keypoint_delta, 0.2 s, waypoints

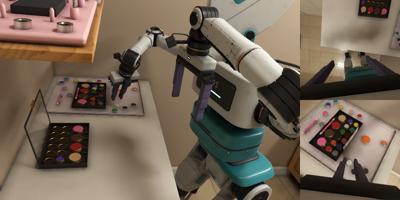R -91 623 1119, -21 92 33, 85 0 53, 30. L 158 390 699, 0 100 0, -40 0 92, 128. Base. Camera 683, 6 49 87, 99 -11 0

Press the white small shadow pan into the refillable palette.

R499508500501500502501500502 L500500500 B500500500
